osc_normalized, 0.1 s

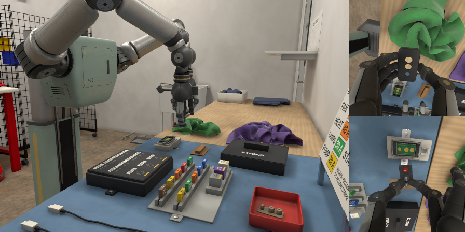R 500 -6 110, -1 11 -99, -13 99 11, 4, tips 0 -13 145, 23 90 138, 0 9 146, -23 92 138. L 443 192 117, -4 0 -100, 99 14 -4, 36, tips 0 29 145, 23 -24 146, 0 -24 146, -23 -24 146. Base. Camera 793 -901 324, -33 92 -20, 94 34 1

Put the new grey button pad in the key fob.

[-0.018, 0.002, -0.003, 0.000, 0.000, 0.106, 1.00, 0.000, 0.000, 0.000, 0.000, 0.000, 0.000, 0.000, 0.000, 0.000, 0.000, 0.000, 0.000, 0.000, 0.000, 0.000, 0.000, 0.000, 0.000, 0.67, 0.000, 0.000, 0.000, 0.000, 0.000, 0.000, 0.000, 0.000, 0.000, 0.000, 0.000, 0.000, 0.000, 0.000, 0.000]
